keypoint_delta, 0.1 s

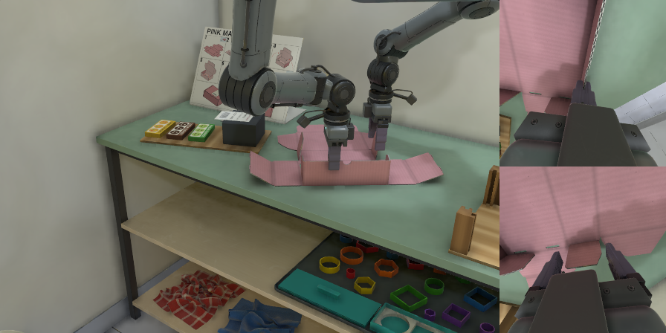R 369 633 1458, 0 100 0, 0 0 100, 84. L 213 622 1272, 0 100 0, -1 0 -100, 3. Base. Camera 686, -1 44 90, 100 2 0

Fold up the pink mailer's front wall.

R500499493500501500501501500 L499508498499500503498500494 B500500500
